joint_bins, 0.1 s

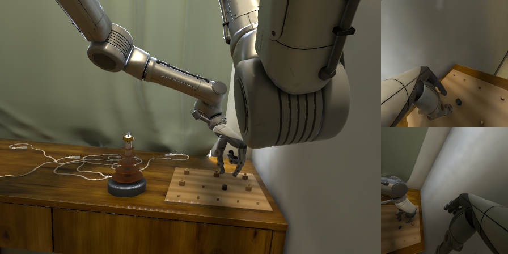R joints 34 -9 -33 113 -15 -116 35, 562 13 370, 0 0 -100, 100 0 0, 104, tips 9 -10 133, 25 112 135, 7 113 135, -11 113 131. L joints 45 34 -60 68 96 -51 -50, 632 137 61, -16 -7 -99, -27 96 -3, 13, tips 15 -30 135, 17 -71 135, 7 -47 80, -11 -43 72. Torso joints 888. Camera 26 -244 323, 72 67 -18, 69 -73 7

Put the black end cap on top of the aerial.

128 128 128 128 128 128 128 255 128 128 128 128 128 128 128 128 128 128 128 128 125 129 126 134 124 132 133 32 128 128 128 128 128 128 128 128 128 128 128 128 128
